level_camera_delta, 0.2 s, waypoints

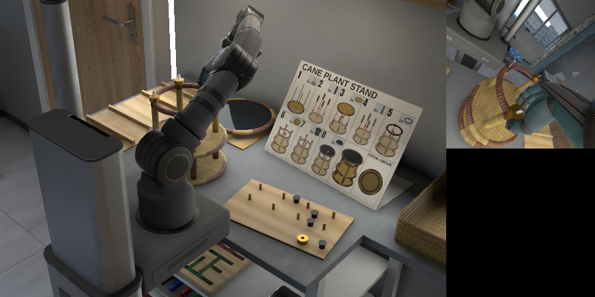R -18 759 1514, -1 100 1, -93 0 -36, 34, tips 13 16 105, 18 63 105, 3 62 105. Base. Camera 1005, 0 53 84, 100 -1 0

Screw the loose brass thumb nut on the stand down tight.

R500500500500497500499t500500500i500500500m500500500 B500500500
